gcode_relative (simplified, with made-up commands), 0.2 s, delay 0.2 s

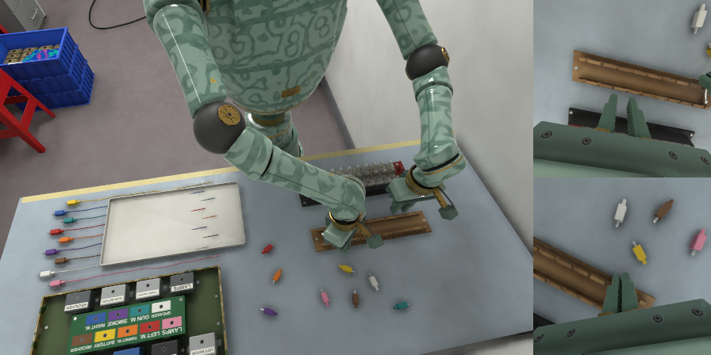R 554 -46 36, 24 9 -97, 41 -91 1, 2. L 539 117 88, 0 0 -100, -26 -96 0, 17. Base. Camera 699 -335 769, -48 23 -84, 43 90 0

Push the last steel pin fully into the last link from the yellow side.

T1 G91 G1 X-0.6 Y-0.8 Z10.5 A0.0 B0.1 C-1.0 S0.2
